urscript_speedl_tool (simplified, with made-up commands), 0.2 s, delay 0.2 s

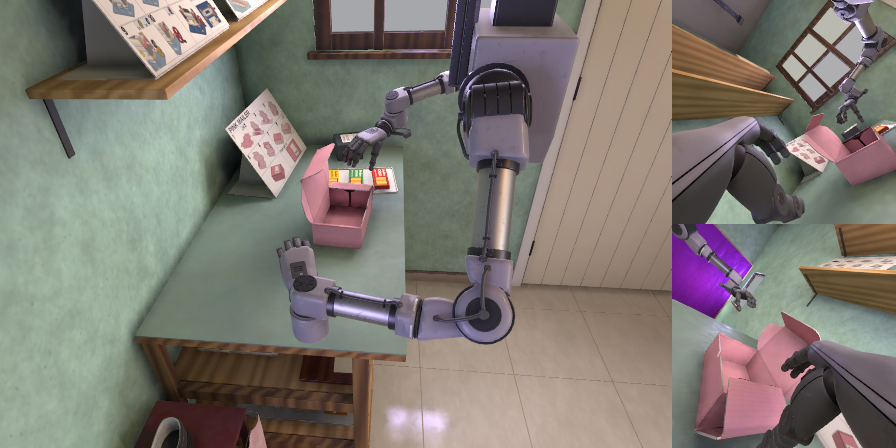R 63 714 1345, -36 87 -34, -64 -50 -59, 93, tips 15 -7 125, 25 101 125, 5 101 126, -16 102 122, -39 97 106. L -104 681 803, -16 61 77, 12 79 -60, 51, tips 15 -14 125, 24 -80 125, 5 -80 125, -14 -81 122, -35 -81 109. Base. Camera 1653, -2 58 81, 100 4 0

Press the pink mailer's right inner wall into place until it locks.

right: speedl(in_tool([0.046, 0.057, 0.032, 0.00, 0.01, -0.02]), a=5)
right: rq_move(8)
right: set_thumb([0.000, 0.000, 0.000])
right: set_index([0.000, 0.000, 0.000])
right: set_middle([0.000, 0.000, 0.000])
right: set_ring([0.000, 0.000, 0.000])
right: set_little([0.000, 0.000, 0.000])
left: speedl(in_tool([0.000, 0.000, 0.000, 0.00, 0.00, 0.00]), a=5)
left: rq_move(119)
left: set_thumb([0.000, 0.000, 0.000])
left: set_index([0.000, 0.000, 0.000])
left: set_middle([0.000, 0.000, 0.000])
left: set_ring([0.000, 0.000, 0.000])
left: set_little([0.000, 0.000, 0.000])
set_base([0.009, -0.071, -0.02])
